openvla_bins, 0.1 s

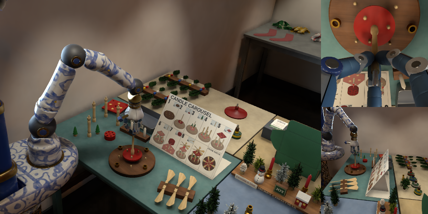R -132 121 1748, -7 85 52, -31 -52 80, 4, tips 0 -9 146, 9 5 146, -9 5 146. Base. Camera 1937, 9 -86 -51

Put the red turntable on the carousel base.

128 130 129 128 128 128 27 128 128 128 128 128 128 128 128 128 128 128 128
